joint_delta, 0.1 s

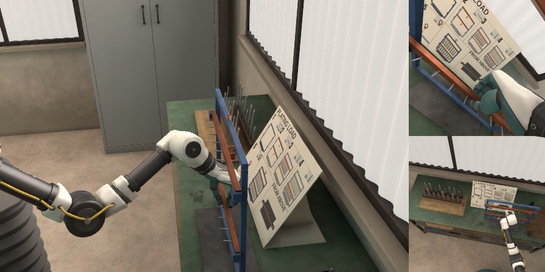R joints 37 17 79 -1 -82 19, 593 -410 937, -4 -5 -100, 90 -44 -1, 10, tips 15 31 125, 21 57 125, 4 55 125, -14 53 122, -28 53 109. Torso joints 367. Base. Camera -43 -1105 1681, 55 68 -49, 76 -64 -3

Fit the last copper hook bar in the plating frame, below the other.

R497501502502499501515t500491499i500512500m500513500r500518500l499515500 B500500500
